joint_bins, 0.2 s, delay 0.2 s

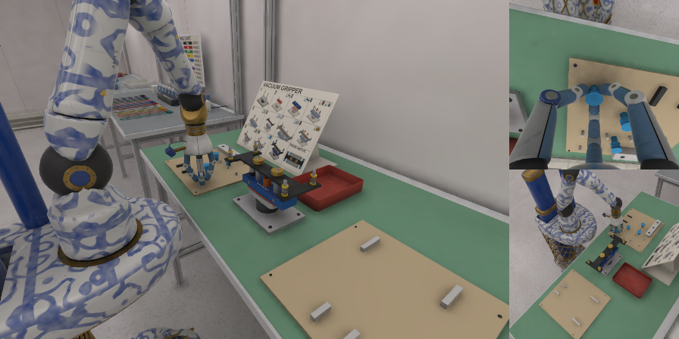R joints -1 17 31 130 -15 36 -27, 354 160 883, 0 0 -100, 34 94 0, 21, tips 0 -18 147, 16 9 148, -16 9 148. Torso joints 504. Base. Camera 92 -544 1269, 49 75 -44, 83 -56 -1

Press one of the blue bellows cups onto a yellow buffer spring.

130 125 130 127 131 132 125 6 128 134 124 121 124 123 135 124 123 128 128 128 128
